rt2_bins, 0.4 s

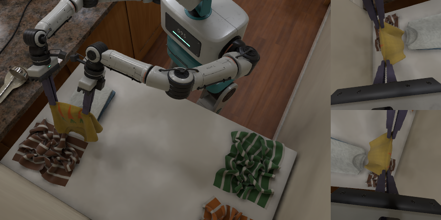R 681 -159 1074, 31 41 -86, 73 48 49, 6. L 604 -42 1074, 51 13 -85, -73 -47 -50, 6. Base. Camera 702 549 2121, -28 -33 -90, -76 65 0

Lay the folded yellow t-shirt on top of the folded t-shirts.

0 128 128 128 128 128 128 255 128 128 128 128 128 128 242 129 128 125
